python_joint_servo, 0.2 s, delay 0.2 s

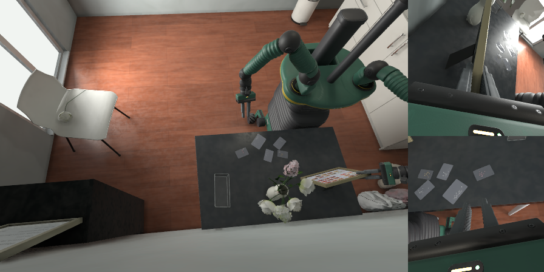R joints 92 35 -11 126 58 52 22, 151 -518 915, 61 7 -79, 11 -99 0, 22. L joints 10 66 11 60 42 75 85, 597 37 955, -13 -78 -61, -92 -14 37, 16. Torso joints 666. Base. Camera 747 -882 2105, -37 7 -93, 10 99 3
right.servo_j([1.605, 0.611, -0.189, 2.192, 1.013, 0.902, 0.380])
right.gripper.move(0.022)
left.servo_j([0.177, 1.146, 0.195, 1.043, 0.735, 1.314, 1.492])
left.gripper.move(0.016)
torso.move(0.666)
base.move(0.000, 0.000, 0.000)

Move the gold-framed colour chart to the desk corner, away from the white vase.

right.servo_j([1.608, 0.766, -0.224, 2.112, 0.967, 0.775, 0.275])
left.servo_j([0.160, 1.308, 0.172, 0.772, 0.731, 1.367, 1.579])
left.gripper.move(0.001)
